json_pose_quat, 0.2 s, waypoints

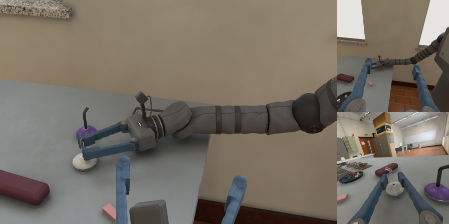R 712 25 49, 62 79 -5, 79 -62 0, 31. L 344 270 314, 34 -94 -7, -94 -33 -8, 124. Camera 202 572 634, 39 -74 -55, -88 -47 1
{"right": {"position": [0.712, 0.025, 0.049], "rotation": [0.300, -0.651, -0.318, -0.620], "gripper": 0.031}, "left": {"position": [0.344, 0.270, 0.314], "rotation": [0.368, 0.581, -0.445, 0.574], "gripper": 0.124}}

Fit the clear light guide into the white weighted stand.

{"right": {"position": [0.710, 0.022, 0.049], "rotation": [0.301, -0.651, -0.317, -0.620]}}
